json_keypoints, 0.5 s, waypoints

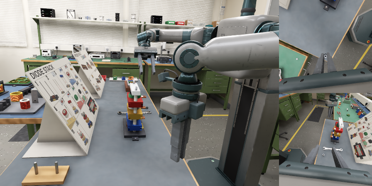R 533 -92 196, 8 74 -66, 99 -11 0, 56. L 604 452 72, 0 -1 -100, -89 -46 0, 12. Camera 819 830 365, -25 -93 -29, -97 24 5
{"right": {"points": [523.8, -181.4, 275.6, 495.7, -88.2, 195.8, 571.2, -96.4, 195.8]}, "left": {"points": [604.3, 453.0, 192.0, 590.2, 444.6, 72.0, 618.6, 459.4, 71.9]}}

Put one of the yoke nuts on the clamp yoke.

{"right": {"points": [523.9, -181.5, 275.6, 495.8, -88.3, 195.8, 571.3, -96.5, 195.8]}, "left": {"points": [616.2, 360.8, 287.3, 613.3, 350.9, 167.3, 620.9, 369.9, 167.3]}}
